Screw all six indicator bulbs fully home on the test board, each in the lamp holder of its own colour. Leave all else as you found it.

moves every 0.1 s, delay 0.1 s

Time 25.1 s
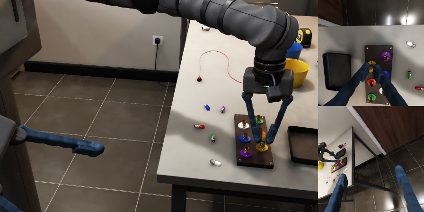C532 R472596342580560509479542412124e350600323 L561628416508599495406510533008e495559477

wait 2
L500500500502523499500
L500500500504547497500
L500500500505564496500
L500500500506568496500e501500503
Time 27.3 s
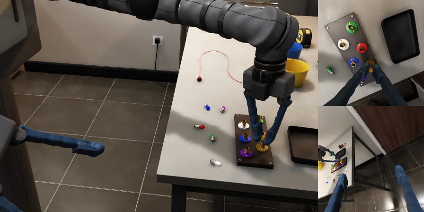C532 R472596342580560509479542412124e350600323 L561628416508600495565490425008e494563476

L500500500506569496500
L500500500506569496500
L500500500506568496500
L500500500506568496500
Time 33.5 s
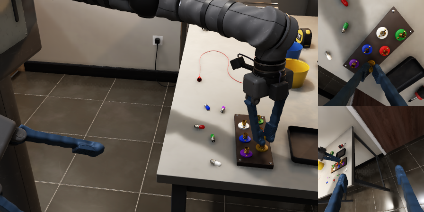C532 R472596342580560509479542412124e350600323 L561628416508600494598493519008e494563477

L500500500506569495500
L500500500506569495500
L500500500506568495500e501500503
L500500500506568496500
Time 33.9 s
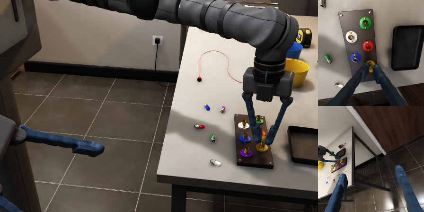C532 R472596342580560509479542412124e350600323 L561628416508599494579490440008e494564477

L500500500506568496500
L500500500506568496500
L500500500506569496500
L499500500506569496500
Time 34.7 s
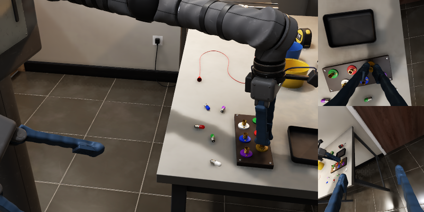C532 R472596342580560509479542412124e350600323 L561628416509599494441501420008e494565476

hold
hold
L500500500500497500500
L501500500498477501500
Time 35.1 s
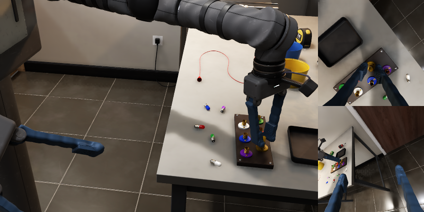C532 R472596342580560509479542412124e350600323 L561628416508600494414504450019e494564476

L500500500496455502500
L500500500495439503500
L500500500494433504500
L500500500494432504500
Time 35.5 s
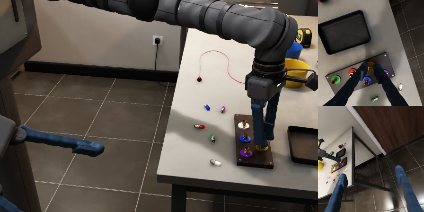C532 R472596342580560509479542412124e350600323 L561628416509599494442500418017e494565477

L500500500494431504500
L500500500494432504500e501496502
L500500500494432504500
L500500500494432503500
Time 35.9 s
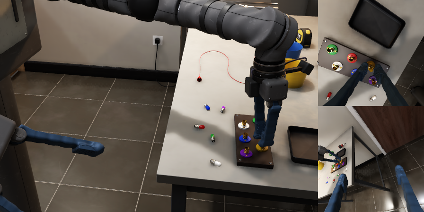C532 R472596342580560509479542412124e350600323 L561629416508599494531492405017e494564477

L500500501495431504500
L500500500494431504500
L500500500494432504500
L500500500494432504500
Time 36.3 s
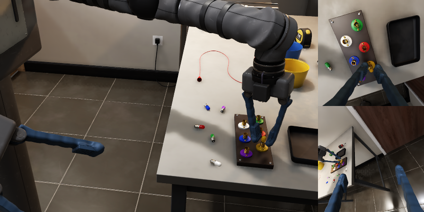C532 R472596342580560509479542412124e350600323 L561629416509599494586490451017e494563477

L500501500494432504500e500495500
L500500500494432504500
L500500500494432504500
L500500501494432504500
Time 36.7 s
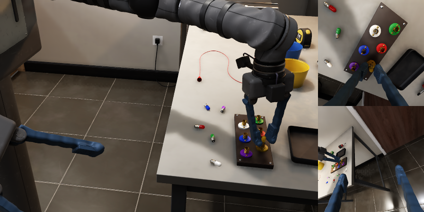C532 R472596342580560509479542412124e350600323 L561629416509599494595493530017e495562477

L500500500494431504500
L500499500494431504500
L500499500494432504500
L500500500494432504500e501495501
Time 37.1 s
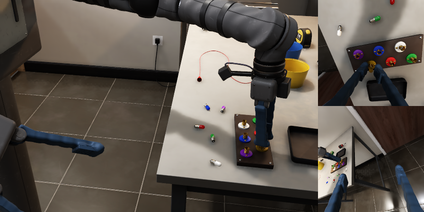C532 R472596342580560509479542412124e350600323 L561629416509599494541502591017e495562477

L499500500494432504500
L500500500494432504500
L500500500494432504500
L500500500494432504500
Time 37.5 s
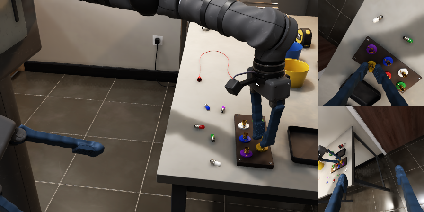C532 R472596342580560509479542412124e350600323 L561628416508599494461508592017e495561477

L500500500494435503500
L500500500496454502500
hold
hold
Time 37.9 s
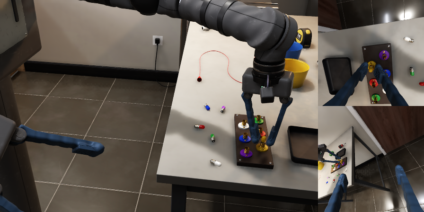C532 R472596342580560509479542412124e350600323 L561629416509599494407510536017e495560477

L500500500500499500484
hold
hold
hold
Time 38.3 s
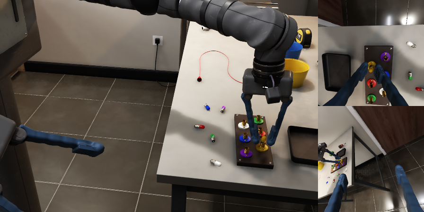C532 R472596342580560509479542412124e350600323 L561628416509599494406510533017e495560477

hold
hold
hold
hold
L500500500502523499500
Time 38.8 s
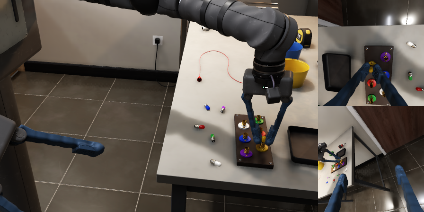C532 R472596342580560509479542412124e350600323 L561629416509599494406510534008e495560477

L500500500504546498500e500499500
L500500500506564497500
L500500500506567496500
L500500500506568496500
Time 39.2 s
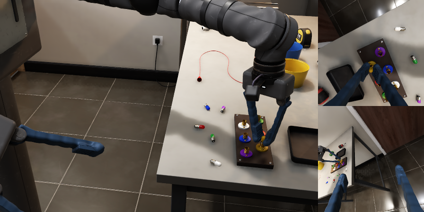C532 R472596342580560509479542412124e350600323 L561629416508600494437510577008e495560477

L500500500506568496500
L500500500506568496500
L500500500506568496500
L500500500506568496500e500500501
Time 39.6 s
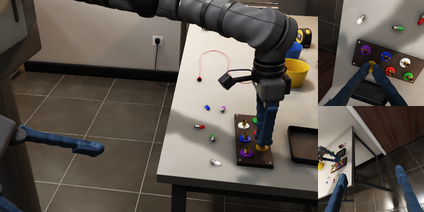C532 R472596342580560509479542412124e350600323 L561629416508599494524504597008e495562477

L500500500506569496500
L500500500506569496500
L500500500506569496500
L500500500506568496500
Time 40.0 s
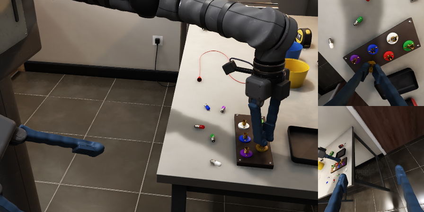C532 R472596342580560509479542412124e350600323 L561629416508599494588496547008e495563477

L500500500506568496500
L500500499506568495500
L500500499506568495500e500500500
L500500499506568495500e500499501
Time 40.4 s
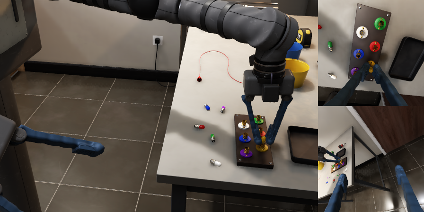C532 R472596342580560509479542412124e350600323 L561629416508599494594490467008e494564477

L500500499506569496500
L499500499506569496500
L499500499506569496500
L499500500506568495500
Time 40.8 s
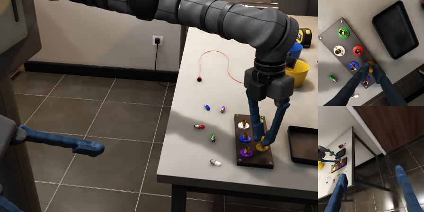C532 R472596342580560509479542412124e350600323 L561629416508600494539492408009e494564476

L500500500506568496500
L501500500505569496500
L500500500506569496500
L500500500506569496500e501500503
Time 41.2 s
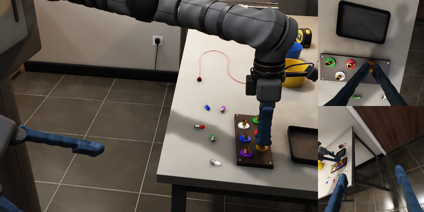C532 R472596342580560509479542412124e350600323 L561629416508600495468497405009e494565476

L500500500506565496511e501498501
L500500499504546498500
hold
L500500499500507500500
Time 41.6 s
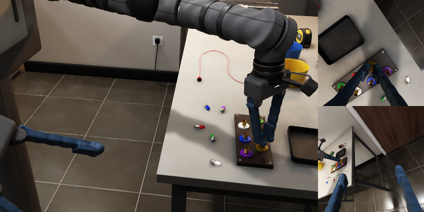C532 R472596342580560509479542412124e350600323 L561629416509599495415505447010e494565477

hold
hold
hold
hold
L497492502500498500504
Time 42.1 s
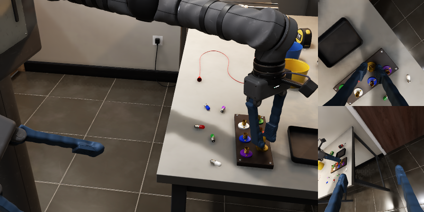C532 R472596342580560509479542412124e350600323 L561629416509599494414505450020e494565476

L493485505500495501500
L484480512500488505500
L474482520502481511500
L462488527504473518500
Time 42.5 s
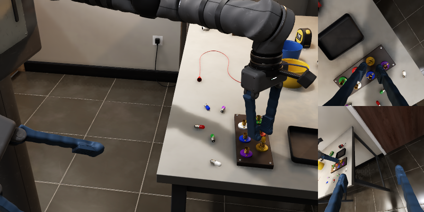C532 R472596342580560509479542412124e350600323 L556623419505600495420501440024e497564484

L455494532508469523500
L451501534511467527500
L450506534514467529500
L451511533516469528500
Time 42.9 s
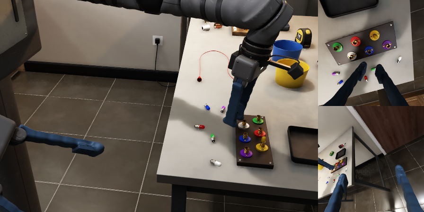C532 R472596342580560509479542412124e350600323 L541623431477597503450491414024e499564490

L455514531517473525500
L465517525514480519500
L475517518510486514500
L486513510506493508500
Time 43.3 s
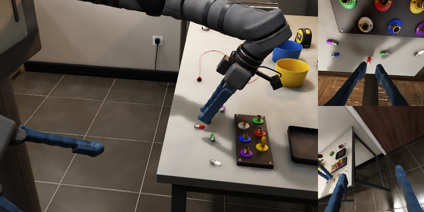C532 R472596342580560509479542412124e350600323 L528628440453588510477498403024e500567493

hold
hold
L499500500
hold
